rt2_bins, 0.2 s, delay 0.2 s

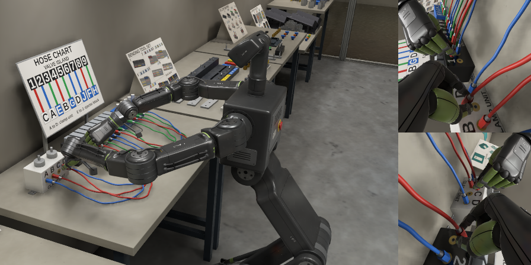R 639 151 928, 65 3 -76, 0 100 3, 2, tips 12 34 124, 16 58 126, 6 45 63, -10 43 56, -22 42 51. L 639 298 927, 65 -3 -76, 0 100 -4, 2, tips 12 -35 124, 16 -59 126, 7 -45 62, -10 -43 56, -22 -42 51. Base. Camera -325 1544 1804, 31 -85 -43, -93 -36 5

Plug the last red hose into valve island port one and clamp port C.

0 130 128 119 128 129 118 255 128 128 128 128 128 128 128 128 128 128 128 128 128 128 128 130 128 120 128 133 139 255 128 128 128 128 128 128 128 128 128 128 128 128 128 128 128 128 128 128
